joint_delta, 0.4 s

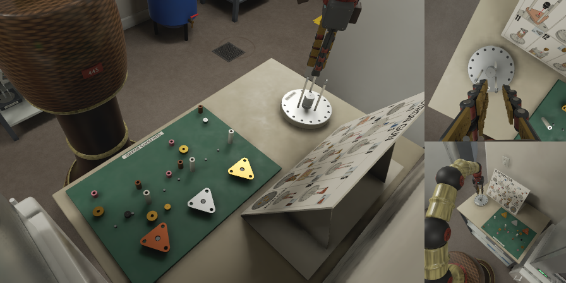R joints -34 45 23 59 0 52 0, 651 413 180, 0 0 -100, 55 -84 0, 26. Torso joints 411. Base. Camera 935 -236 666, -45 44 -78, 68 73 2

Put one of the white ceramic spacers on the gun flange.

R551416557603500426548499 B500500500
